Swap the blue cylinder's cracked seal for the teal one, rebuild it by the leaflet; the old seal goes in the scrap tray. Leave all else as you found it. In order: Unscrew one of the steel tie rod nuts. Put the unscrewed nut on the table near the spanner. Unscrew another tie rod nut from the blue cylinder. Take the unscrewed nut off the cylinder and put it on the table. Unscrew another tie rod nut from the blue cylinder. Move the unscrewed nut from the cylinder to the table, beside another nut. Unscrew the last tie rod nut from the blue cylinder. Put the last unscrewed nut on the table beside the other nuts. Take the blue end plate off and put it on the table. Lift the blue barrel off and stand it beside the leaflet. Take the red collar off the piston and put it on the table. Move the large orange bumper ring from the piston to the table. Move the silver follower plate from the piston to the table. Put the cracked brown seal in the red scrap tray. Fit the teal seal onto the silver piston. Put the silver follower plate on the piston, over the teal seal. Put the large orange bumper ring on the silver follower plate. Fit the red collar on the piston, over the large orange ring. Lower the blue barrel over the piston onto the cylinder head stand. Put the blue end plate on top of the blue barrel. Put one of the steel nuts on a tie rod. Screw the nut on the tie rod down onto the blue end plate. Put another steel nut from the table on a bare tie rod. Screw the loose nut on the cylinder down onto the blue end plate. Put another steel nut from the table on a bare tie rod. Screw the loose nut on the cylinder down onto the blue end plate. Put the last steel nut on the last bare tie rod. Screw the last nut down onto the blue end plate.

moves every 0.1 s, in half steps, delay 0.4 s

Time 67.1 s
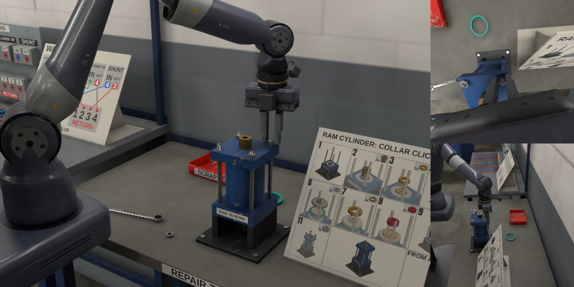C521 R532608529501600500592499461018e457513509

R498498498500394500500
R500498498500394500500
R500498500500392500500
R502498500500392500500
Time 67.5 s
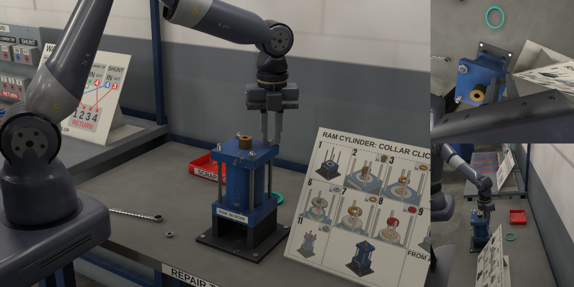C521 R532608529500600500599500513018e457513509

R502498500500394500500
R504498502502394498500
R504498502502394498500
R504498504502392498500
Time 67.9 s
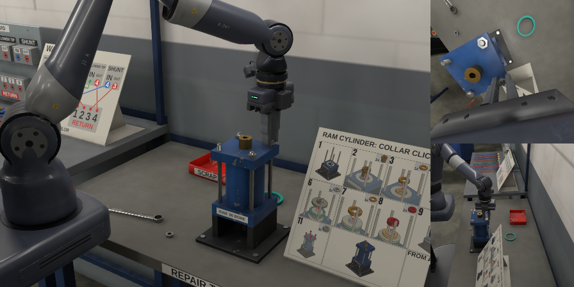C521 R531608529500600500559501580017e457513509

R504498506502392498500
R504498506502394498500
R505498508502394500500
R505498508502394500500
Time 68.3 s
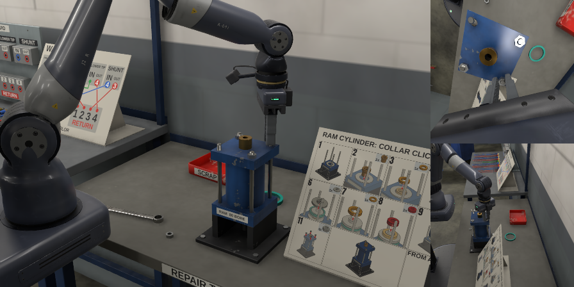C521 R531608528499600500473500596017e457513509

R503498510502392498500
R503498510502392498500
R501498510502394500500
R499498510504392500500
